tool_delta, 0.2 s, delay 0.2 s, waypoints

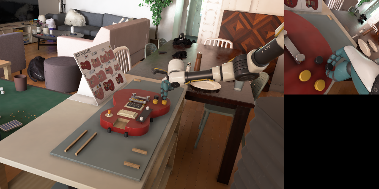R 169 531 1229, 0 100 0, -8 0 100, 19, tips 15 30 125, 24 64 126, 6 63 126, -10 41 60, -21 40 54. Base. Camera 604, 3 40 92, 100 -9 0

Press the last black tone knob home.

R500500496500500500501t500499500i500501500m500501500r501499501l500500500 B500499499
